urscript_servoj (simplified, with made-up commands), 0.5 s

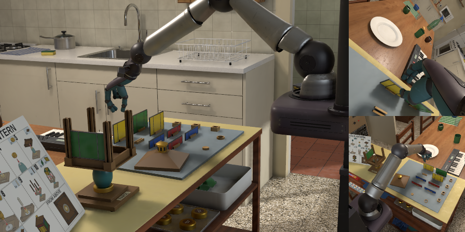R joints 7 58 13 65 -35 23 20, 765 -15 1000, 0 -14 -99, 100 4 -1, 20, tips 15 29 124, 24 65 125, 6 64 125, -10 40 66, -21 39 60. Torso joints 794. Base. Camera -282 1546 1460, 45 -86 -26, -89 -46 -3
servoj([0.1278, 1.0145, 0.2189, 1.1370, -0.6186, 0.4011, 0.3456])
rq_move(201)
set_thumb([0.015, 0.029, 0.124])
set_index([0.024, 0.065, 0.125])
set_middle([0.006, 0.064, 0.125])
set_ring([-0.010, 0.040, 0.066])
set_little([-0.021, 0.039, 0.060])
set_torso([0.794])
set_base([0.000, 0.000, 0.0000])

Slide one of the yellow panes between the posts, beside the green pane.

servoj([0.1073, 1.1400, 0.1408, 1.0736, -0.6264, 0.3227, 0.3995])
rq_move(202)
set_index([0.024, 0.064, 0.125])
set_ring([-0.010, 0.040, 0.065])
